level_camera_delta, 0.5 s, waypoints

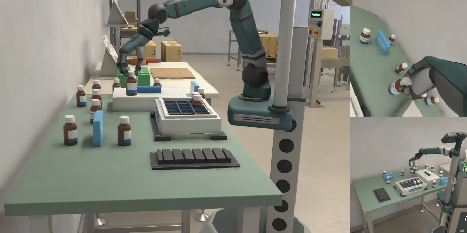R -155 221 1446, 0 100 0, -87 0 -49, 21, tips 15 29 124, 22 65 126, 4 65 126. Base. Camera 393, 0 26 97, 100 -2 0

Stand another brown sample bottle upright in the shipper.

R691500476500472499485t501513497i499491497m500495499 B500500500
